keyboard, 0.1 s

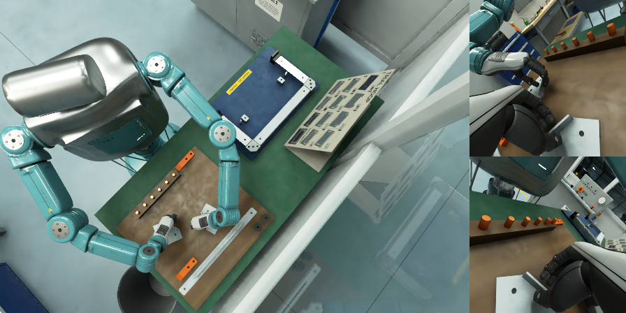R -266 1166 -17, 0 100 0, 36 0 93, 19, tips 15 30 124, 22 64 125, 4 63 125. L -127 1167 1, 0 100 0, 96 0 29, 19, tips 15 -30 124, 21 -64 125, 4 -64 125. Base. Camera 1201, 0 97 23, 100 0 0

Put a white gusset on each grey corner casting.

R> f1 x1 L> a1 f1 x1
